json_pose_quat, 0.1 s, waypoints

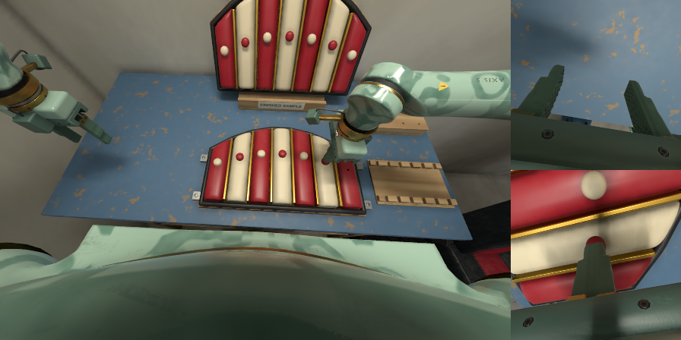R 386 -185 63, 0 0 -100, 100 -1 0, 0. L 376 419 125, 0 0 -100, 0 -100 0, 68. Base. Head 3 66. Camera 156 3 471, 41 2 -91, 5 -100 0
{"right": {"position": [0.386, -0.185, 0.063], "rotation": [0.002, -0.709, -0.705, 0.001], "gripper": 0.000}, "left": {"position": [0.376, 0.419, 0.125], "rotation": [0.000, 1.000, -0.002, 0.002], "gripper": 0.068}, "base": [0.000, 0.000, 0.000], "head": [0.052, 1.150]}

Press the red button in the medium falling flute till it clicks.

{"right": {"position": [0.404, -0.209, 0.085], "rotation": [-0.004, -0.710, -0.704, -0.002], "gripper": 0.033}, "left": {"rotation": [-0.001, 1.000, -0.004, -0.001]}, "head": [0.060, 1.146]}
